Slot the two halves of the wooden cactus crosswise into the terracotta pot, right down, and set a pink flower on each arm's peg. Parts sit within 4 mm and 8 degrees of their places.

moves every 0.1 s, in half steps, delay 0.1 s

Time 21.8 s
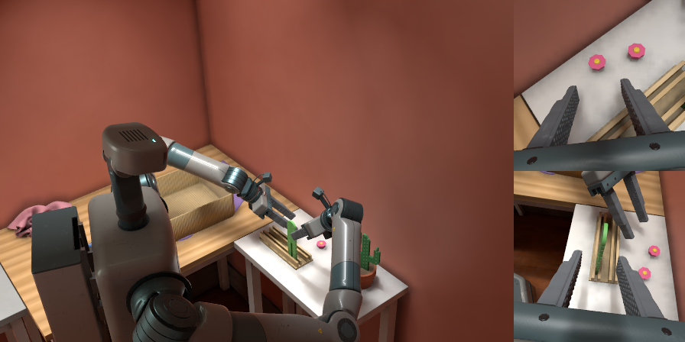C533 R518802622458569558581500559050e529784504 L514829666569572504505500400061e390753685

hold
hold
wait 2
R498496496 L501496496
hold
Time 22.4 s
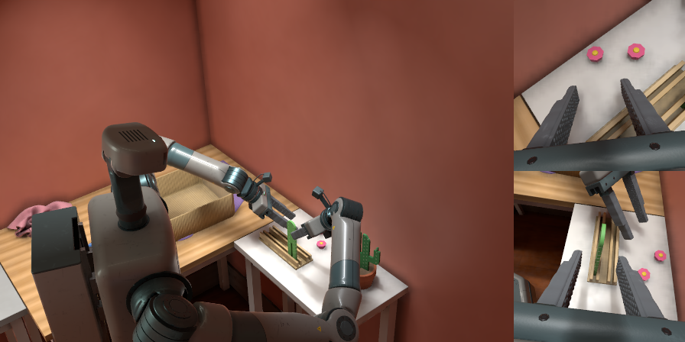C533 R518802622458570558581500559050e529783505 L514829666569572504505500400061e390753685

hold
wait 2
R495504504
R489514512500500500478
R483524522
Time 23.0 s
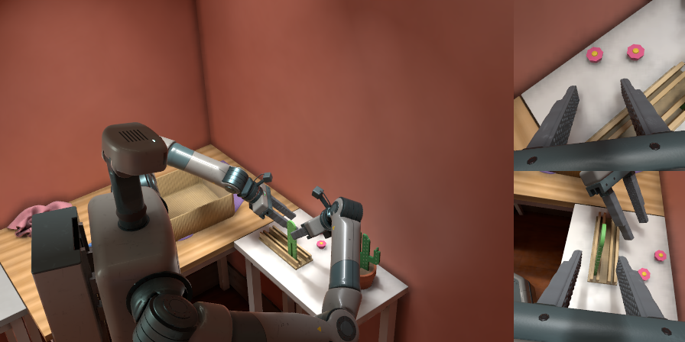C533 R518802622458570558581500559050e529784505 L515829666569572504505500400061e390754685

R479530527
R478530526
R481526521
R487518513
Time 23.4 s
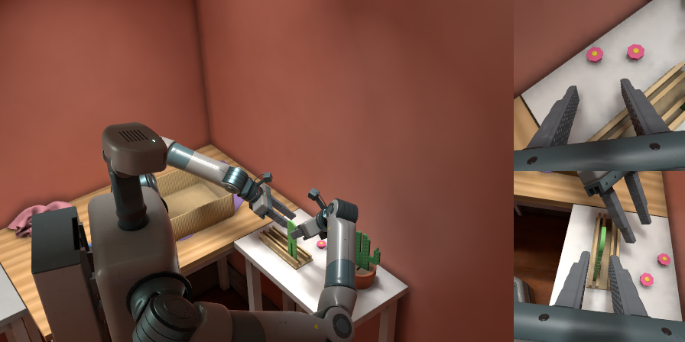C533 R515807627457570558581501559028e526785508 L515829666569572504505500400061e390754685

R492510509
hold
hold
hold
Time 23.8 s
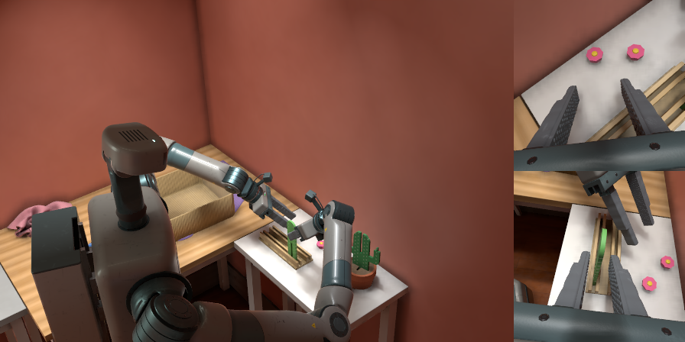C533 R513810629457570558581501559028e525786510 L515829666569572504505500400061e390754685

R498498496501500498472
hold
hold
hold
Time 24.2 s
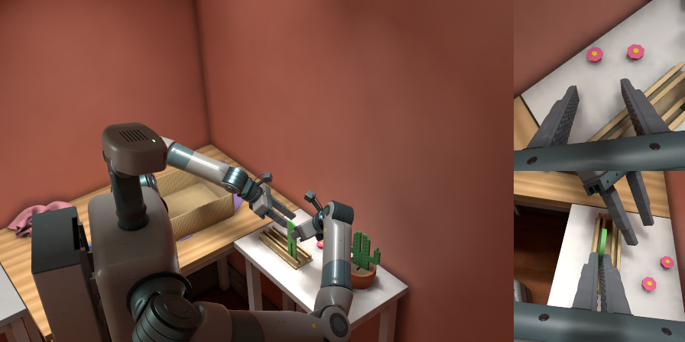C533 R513810629458570558581500559005e525786509 L515829666569572504505500400061e390754685

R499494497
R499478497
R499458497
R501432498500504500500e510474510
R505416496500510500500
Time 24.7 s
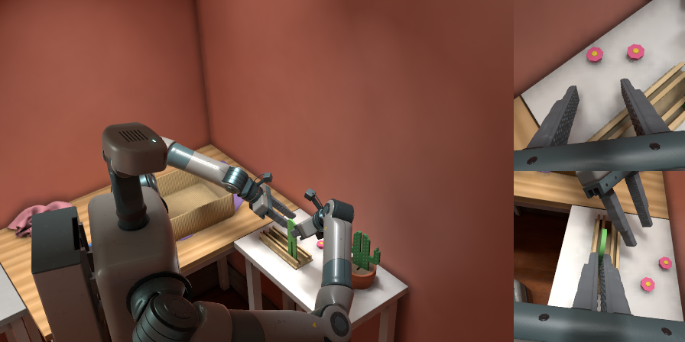C533 R513807629458570558581500559005e525785510 L515829666569572504505500400061e390754685

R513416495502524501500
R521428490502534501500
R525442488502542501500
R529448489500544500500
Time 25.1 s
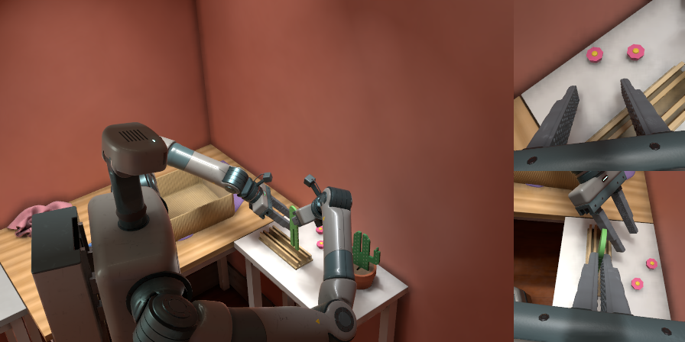C533 R515795629465570563587500549005e528781508 L515829666569572504505500400061e390754685

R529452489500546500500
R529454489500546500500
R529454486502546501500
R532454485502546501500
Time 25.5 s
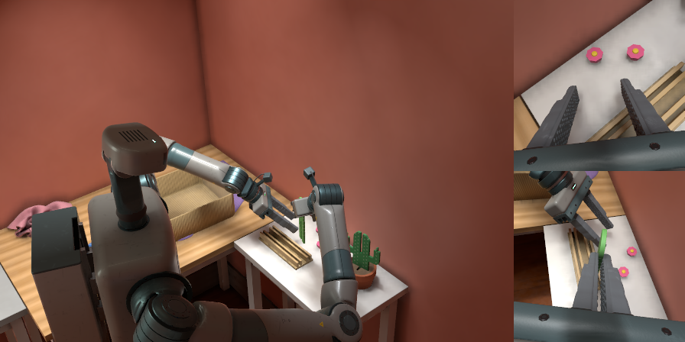C533 R520787627482570569597500524005e531779505 L515829666569572504505500400061e390754685

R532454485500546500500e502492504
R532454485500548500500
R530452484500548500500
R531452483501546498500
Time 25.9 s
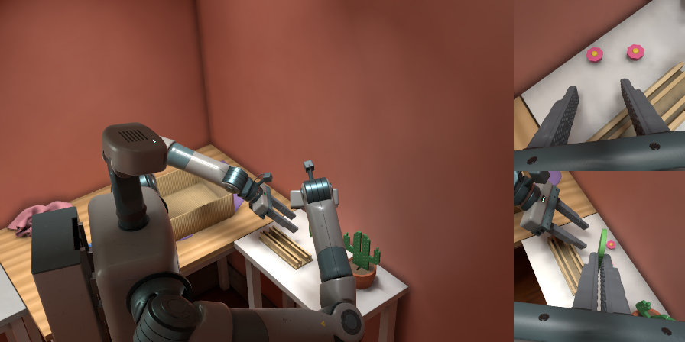C533 R526779625501570572600501498005e532778505 L515829666569572504505500400061e390754685

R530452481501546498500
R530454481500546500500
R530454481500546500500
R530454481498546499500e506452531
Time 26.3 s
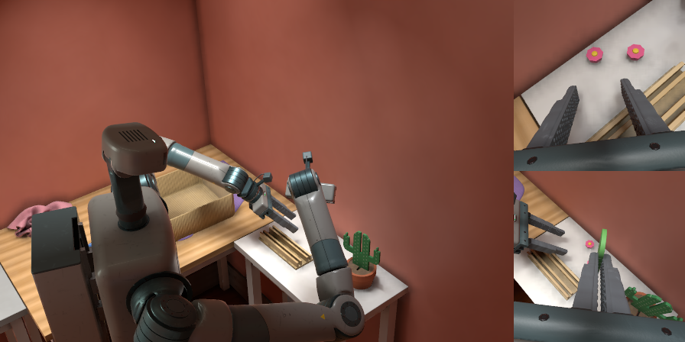C533 R531772622521569569596501471005e532774508 L515829666569572504505500400061e390754685

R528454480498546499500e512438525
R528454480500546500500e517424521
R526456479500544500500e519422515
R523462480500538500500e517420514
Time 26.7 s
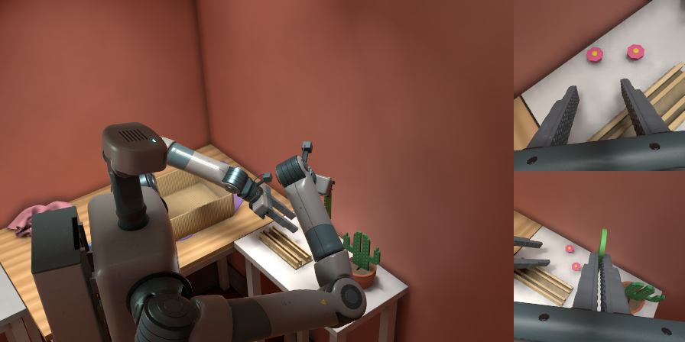C533 R537764620539570561584500446005e534765512 L515829666569572504505500400061e390754685

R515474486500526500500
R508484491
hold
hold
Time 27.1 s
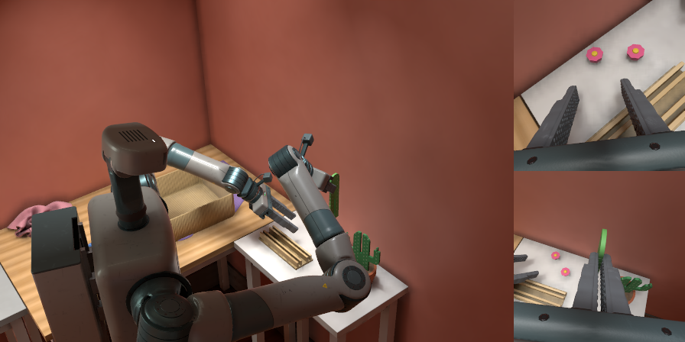C533 R540760617548570553573500432005e536755514 L515829666569572504505500400061e390754685

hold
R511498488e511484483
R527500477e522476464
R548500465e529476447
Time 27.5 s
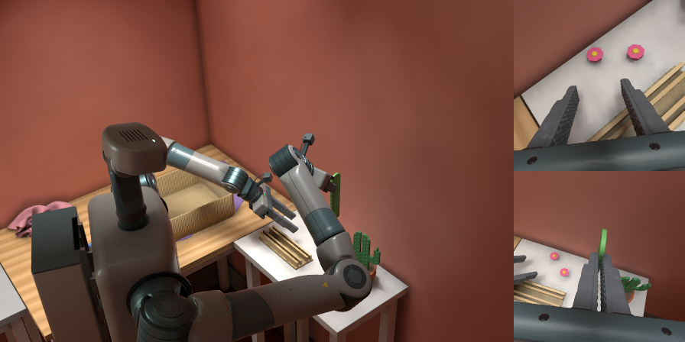C533 R541759617549570553573500432005e536754513 L515829666569572504505500400061e390754685

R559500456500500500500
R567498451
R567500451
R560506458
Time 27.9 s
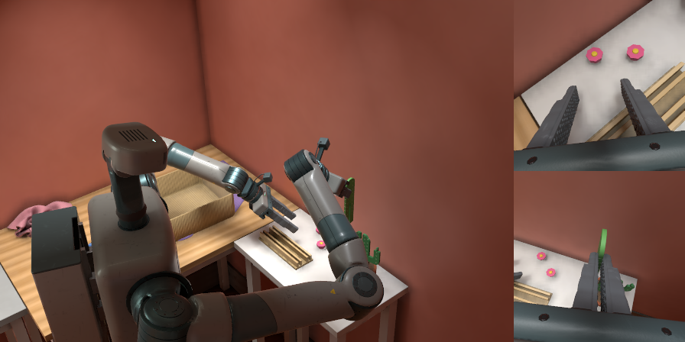C533 R551760610549570553573500432005e541751504 L515829666569572504505500400061e390754684

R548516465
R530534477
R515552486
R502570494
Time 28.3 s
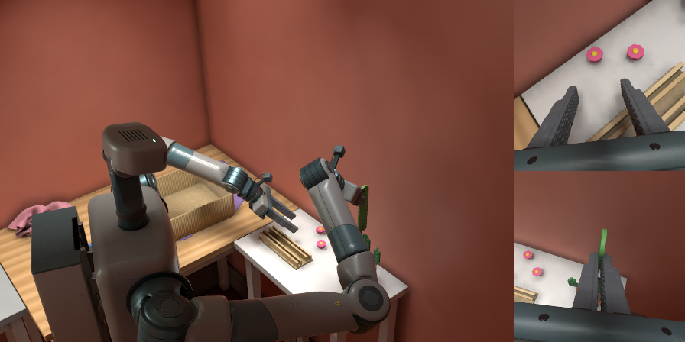C533 R559764605549570552573500432005e543753496 L515829666569572504505500400061e390754684

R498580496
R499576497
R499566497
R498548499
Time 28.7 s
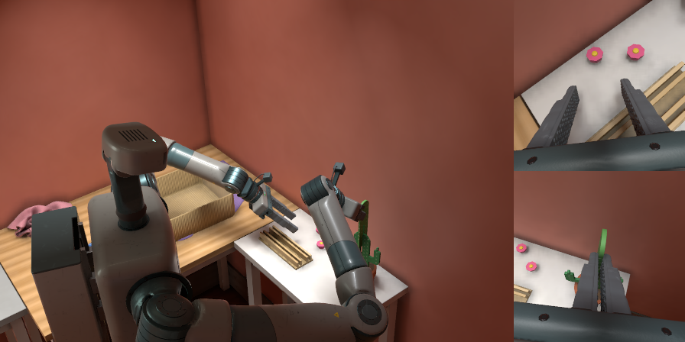C533 R559777605549570552573500432005e542762493 L515829666569572504505500400061e390754684

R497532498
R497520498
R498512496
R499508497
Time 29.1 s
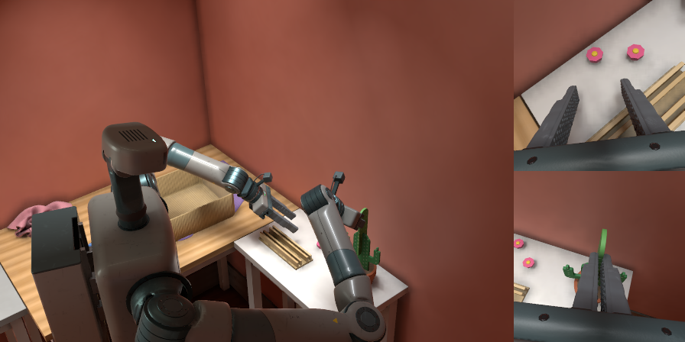C533 R559783605549570552573500432005e541766492 L515829666569572504505500400061e390754684

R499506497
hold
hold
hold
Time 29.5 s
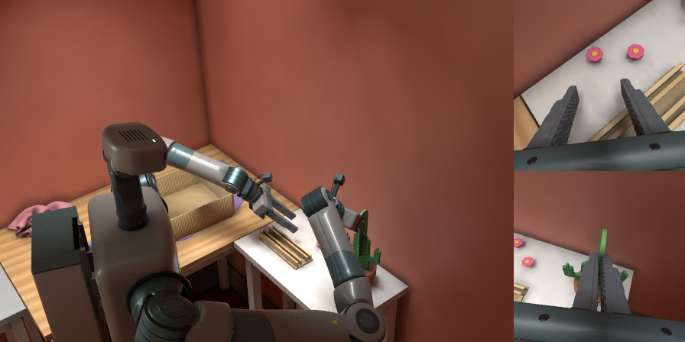C533 R559784605549570552573500432005e541767491 L515829666569572504505500400061e390754684

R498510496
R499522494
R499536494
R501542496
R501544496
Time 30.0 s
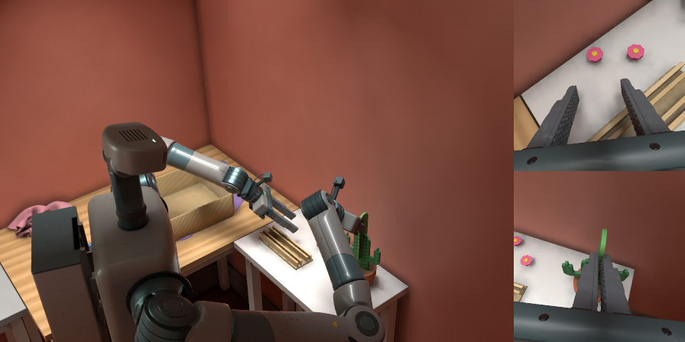C533 R559787605549570552573500432005e540769490 L515829666569572504505500400061e390754684

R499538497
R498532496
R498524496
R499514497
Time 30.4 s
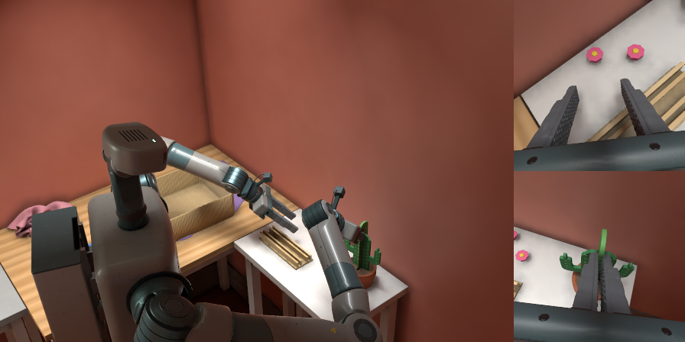C533 R560795604549570552573500432005e539774489 L515829666569572504505500400061e390754684

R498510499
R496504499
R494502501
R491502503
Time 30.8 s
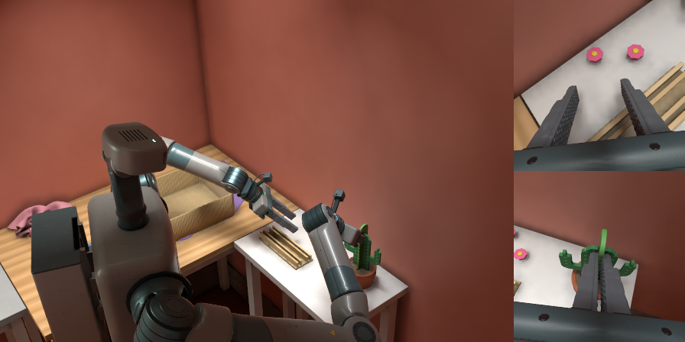C533 R560797604549569553573500432005e538775489 L515829666569572504505500400061e390754684

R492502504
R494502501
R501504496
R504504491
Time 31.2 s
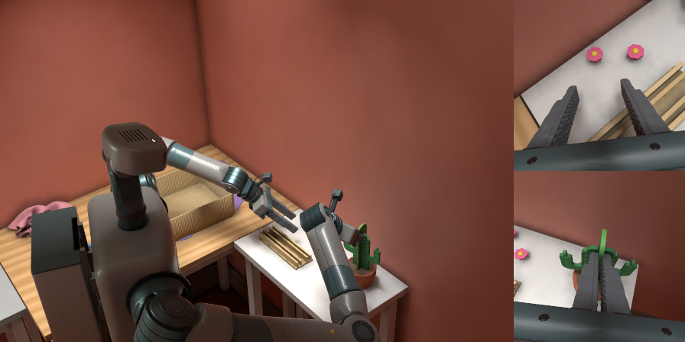C533 R559797605550569552573499432005e538775490 L515829666569572504505500400061e390754684

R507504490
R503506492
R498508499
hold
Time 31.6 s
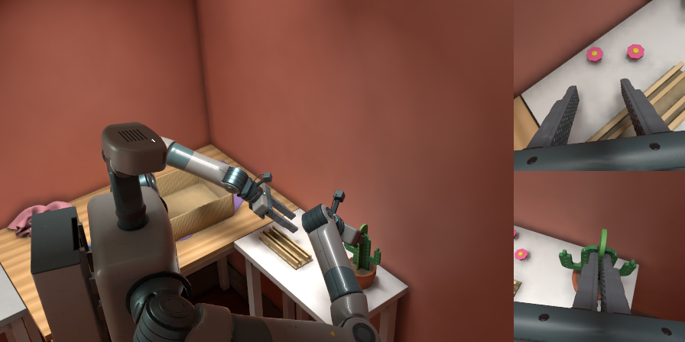C533 R559797604549569553573501432005e538775488 L515829666569572504505500400061e390754684

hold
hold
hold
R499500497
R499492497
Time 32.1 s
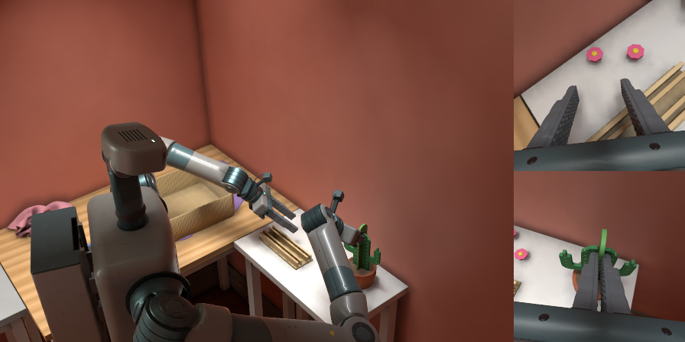C533 R559797605549569553573500432005e538775489 L515829666569572504505500400061e390754684

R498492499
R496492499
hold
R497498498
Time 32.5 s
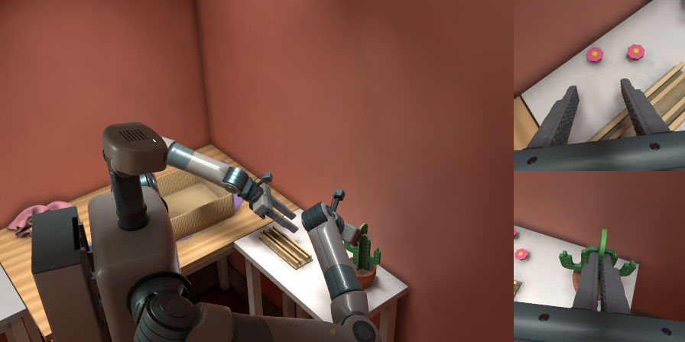C533 R559796605549570552573500432005e538775489 L515829666569572504505500400061e390754684

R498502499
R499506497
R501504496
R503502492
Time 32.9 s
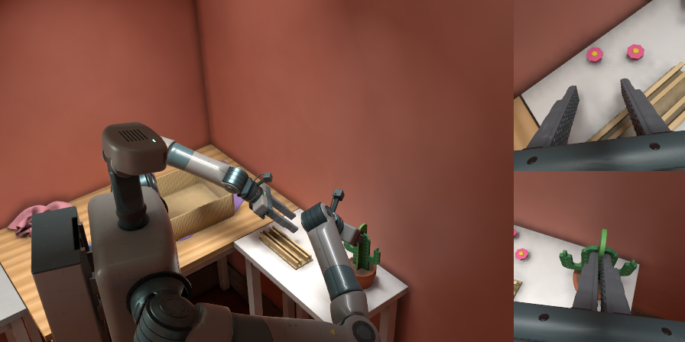C533 R559797605549570552573500432005e538775489 L515829666569572504505500400061e390754684

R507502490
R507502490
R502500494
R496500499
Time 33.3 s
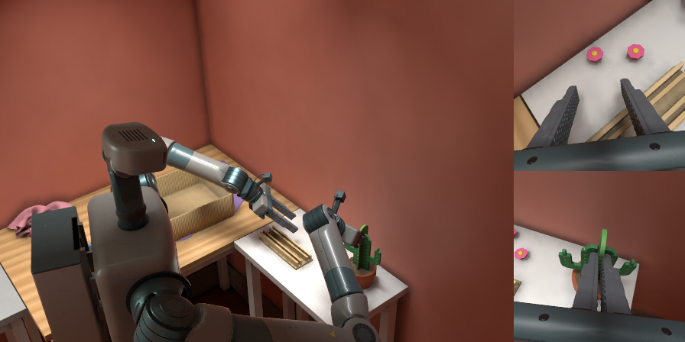C533 R560797604548570553573501432005e538775488 L515829666569572504505500400061e390754684

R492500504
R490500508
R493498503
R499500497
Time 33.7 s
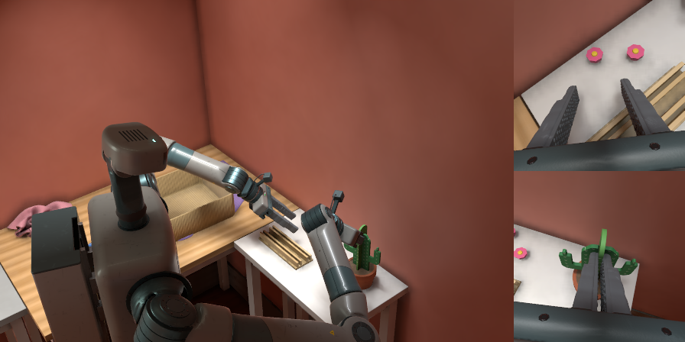C533 R559798605549570552573499432005e538775489 L515829666569572504505500400061e390754684

hold
R502500494
hold
hold
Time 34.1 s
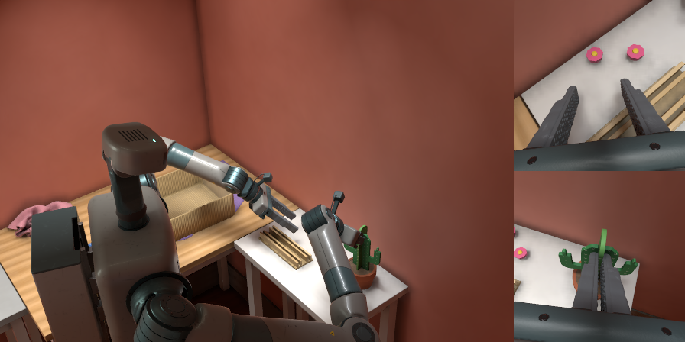C533 R559798605549570552573500432005e538776489 L515829666569572504505500400061e390754684

hold
R498506499
R498512499
R498518499
R499516497
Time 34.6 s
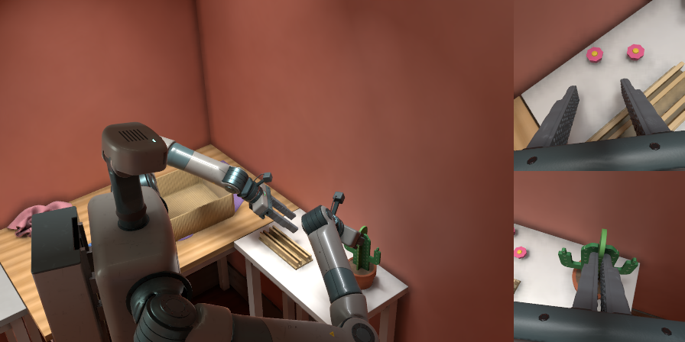C533 R559799605549570552573500432005e538776489 L515829666569572504505500400061e390754684

R498512496
R498508496500500500531
hold
hold
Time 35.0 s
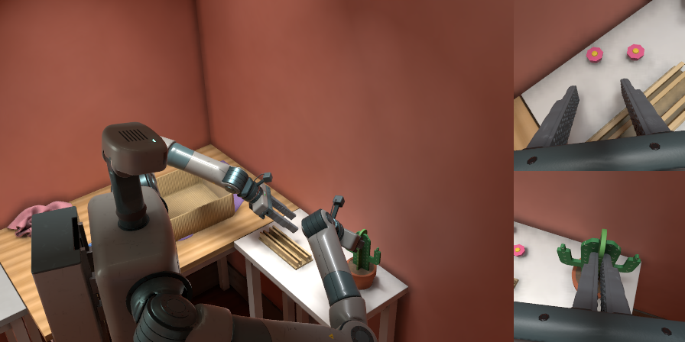C533 R559802604549570552573500432012e537778488 L515829666569572504505500400061e390754684

hold
R498496496 L501498498
R491486489 L513498499501498498500
R483472479501500498540 L529498500501496498500
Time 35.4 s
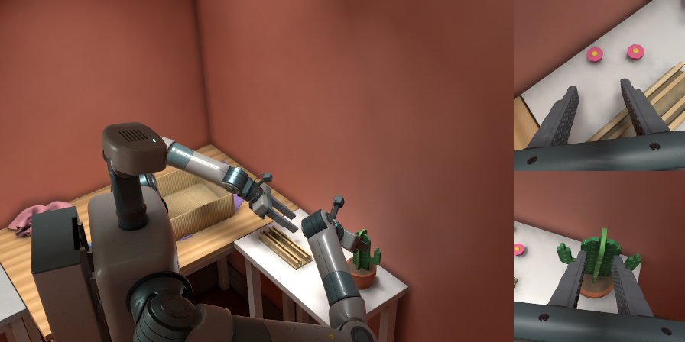C533 R559802604549570552573500432036e537778488 L515829666569572504505500400061e390754684

R471456464501500498540 L550498500500492500500e539556493
R467442446500500500540 L565498501500490500500
R465432428500500500524 L565498501500492500500
R466426414 L555498501500494500500
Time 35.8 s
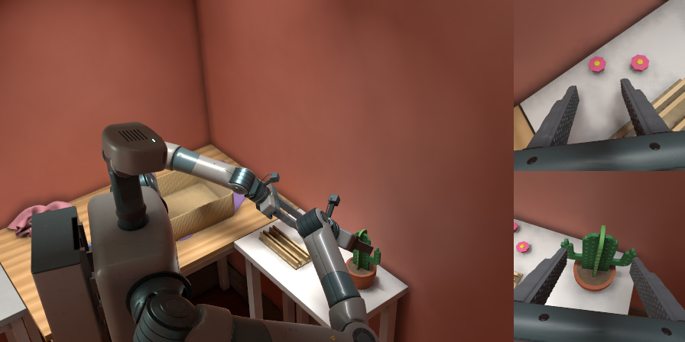C533 R555796599549569553573500432096e538776485 L522829667569572506509500400061e395761683

R466424407 L533496501
R467424405 L516496498501498498500
R469426407 L504496498501498498500
R470432412e519460450
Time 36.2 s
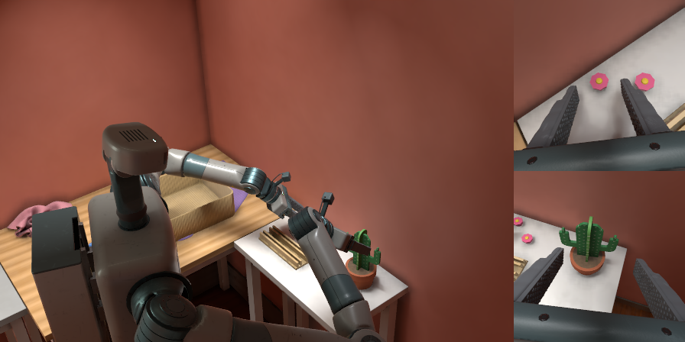C533 R550784585549569553573500432100e542772476 L529829667569572508511500401061e401768682

R476444428
R482458444
R489474466
hold
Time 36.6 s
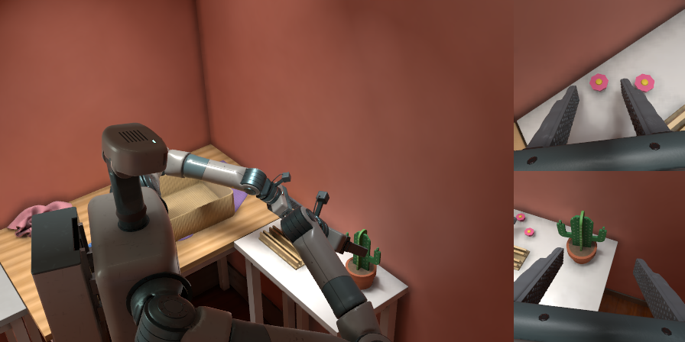C533 R546774573549569553573500432100e544766469 L529829667569572508512500401061e401769682

hold
hold
hold
L507506500
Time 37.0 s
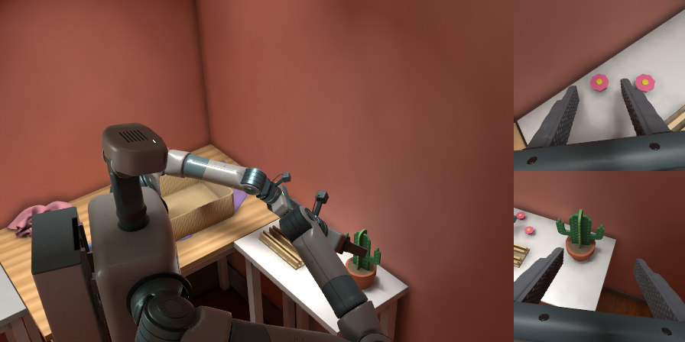C533 R545772571549569553573500432100e545765468 L529829667569572508512500401061e401769682

L519516501500500500487
L529528503
L535534502
L535536502
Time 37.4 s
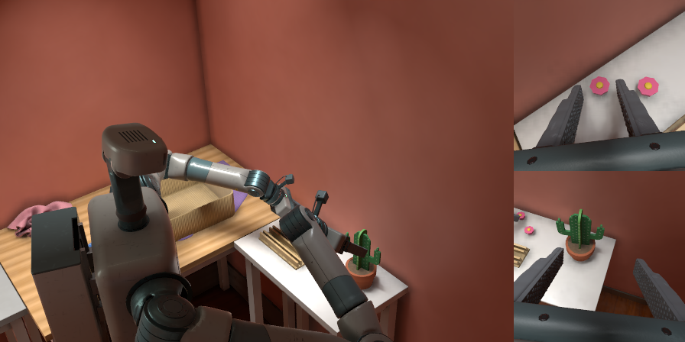C533 R545772571549569552573500432100e545765468 L533833668569572508512500401048e403772681

L530530501
L522520500
L511510498
L504504501
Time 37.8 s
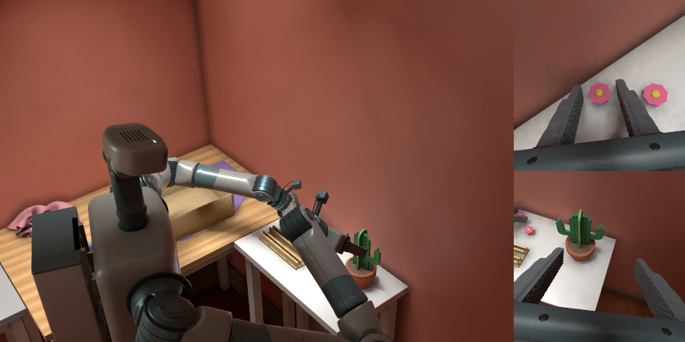C533 R545772571549570552573500432100e545765468 L538838668569572508512500401048e408777679

L501500498
hold
L499498497500500500460
L499496497500500500460
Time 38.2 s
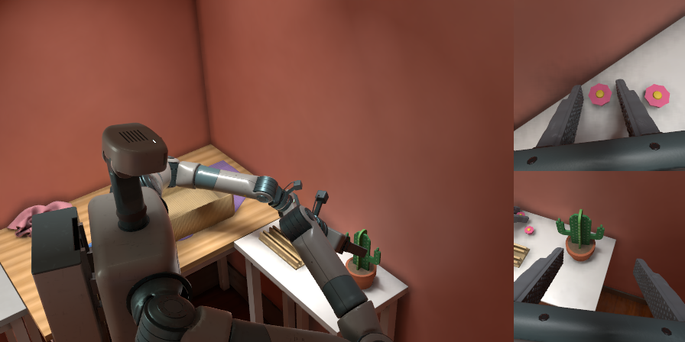C533 R545772571549569552573500432100e545765468 L538838668569572508512500401048e409778678

L498496499500500500460
L497496498500500500490
L497494498501500498490
L498478496501500498490
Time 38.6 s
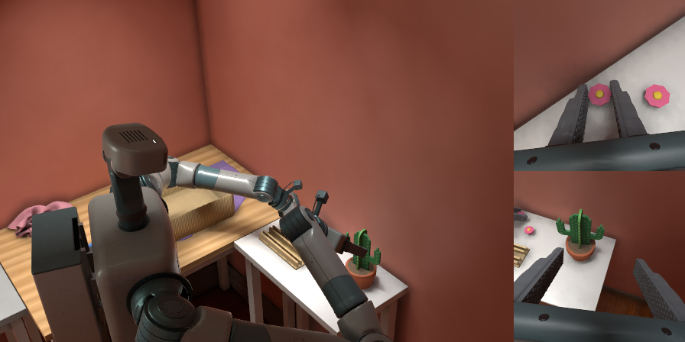C533 R545772571549569552573500432100e545765468 L538838668569572508512500401032e409778678

L498458492500502500500
L499434470500512500500
L498420443500524500500e508456517
L496416413500536500500e509454518
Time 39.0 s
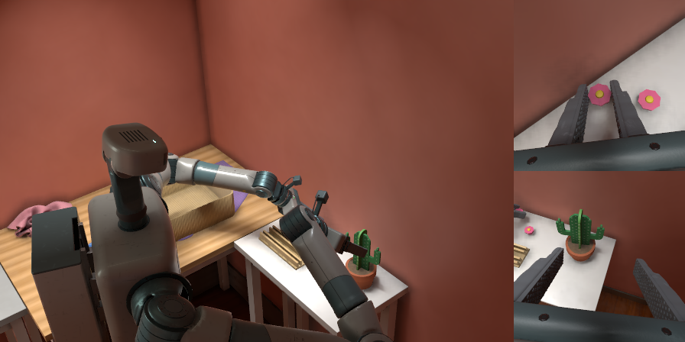C533 R545772571549569552573500432100e545765468 L538831666569572506509500400032e408776679

L496420396500542500500
L494424387500546500500
L493426382499548502500
L493424382499550502500
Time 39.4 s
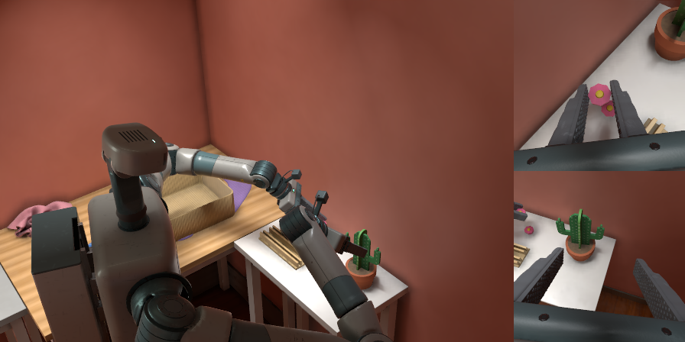C533 R545772571549569552573500432100e545765468 L538818649569572490485501401032e410769682

L493424382499550502500
L490424382500550500500
L490426382498550499500
L491426385498548499500
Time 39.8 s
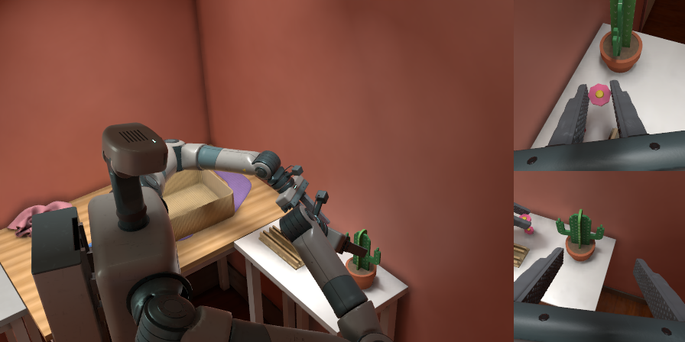C533 R545772571549569552573500432100e545765468 L537806630563572471458500409032e416766683

L490428390498546499500
L492438405500540500500
L492452427500532500500
L494470455
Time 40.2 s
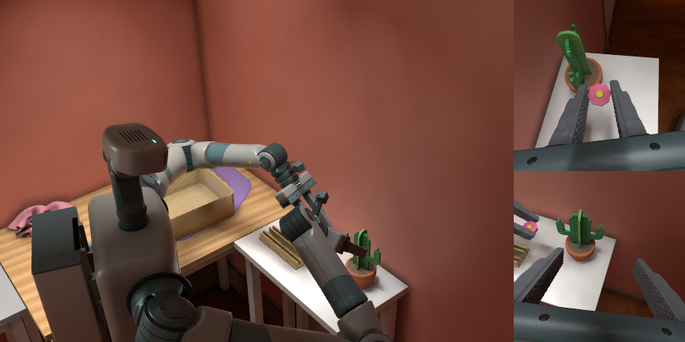C533 R545772571549569552573500432100e545765468 L536795612554572456436500423032e426766681

hold
hold
hold
hold
hold
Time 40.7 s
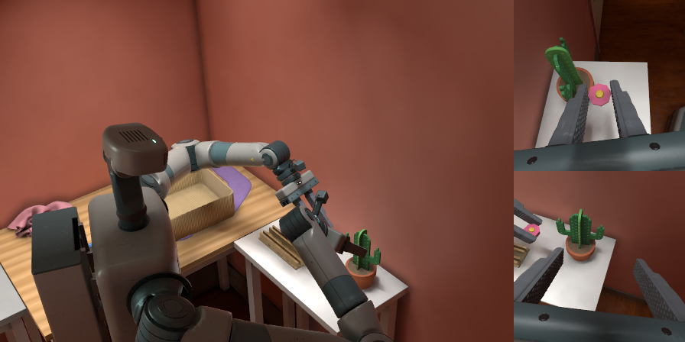C533 R545772571549569552573500432100e545765468 L535792609551572453432500427032e429766681

hold
L518500505
L540502513
L564504519
L578506524e560508480
L576506523
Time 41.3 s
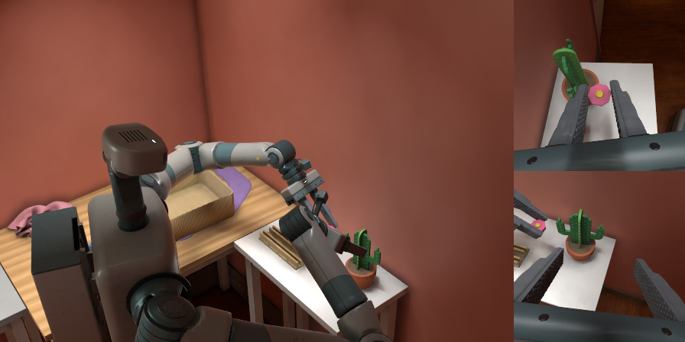C533 R545772571549569552573500432100e545765468 L541793611551572452432500427032e433768679

L561508520
L540512513
L520516506
L507514500
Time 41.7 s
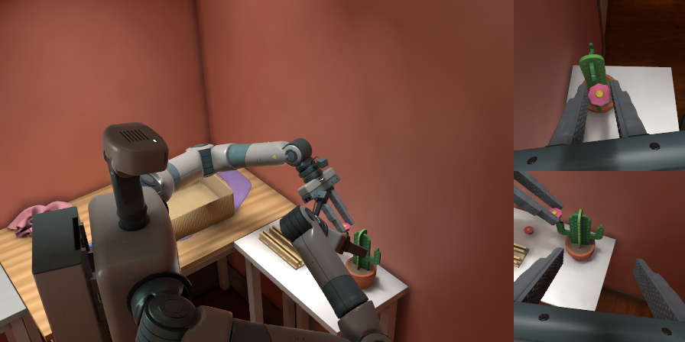C533 R546772571549570552573500432100e545765468 L552795614551572452432500427032e441769677

L501510498
L499506497
L498506499
hold
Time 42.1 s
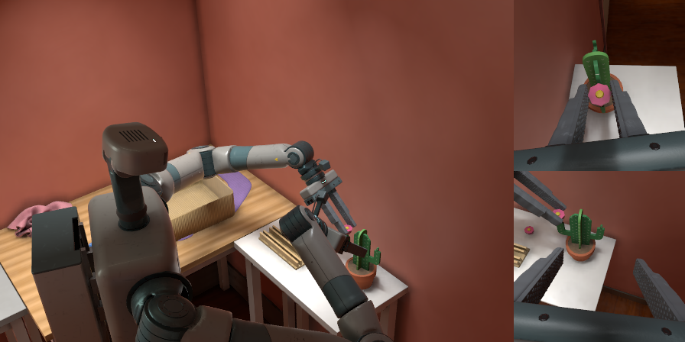C533 R545772571549569552573500432100e545765468 L553797615551572453432500427032e442770676

hold
hold
hold
L499504497
L499510497
